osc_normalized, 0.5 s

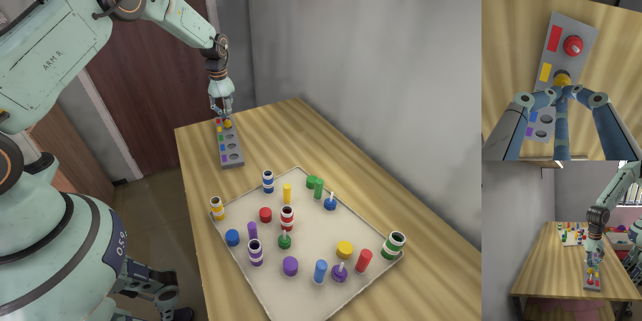R 469 416 82, 0 1 -100, 94 -35 0, 1, tips 0 -8 146, 8 5 147, -8 5 146. Base. Camera 328 -394 551, 16 74 -66, 95 -30 -11

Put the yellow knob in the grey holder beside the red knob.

[-0.005, 0.008, -0.103, 0.009, -0.001, 0.000, 1.00, 0.000, -0.013, 0.011, 0.007, 0.007, 0.007, -0.012, 0.006, 0.007, 0.000, 0.000, 0.000]
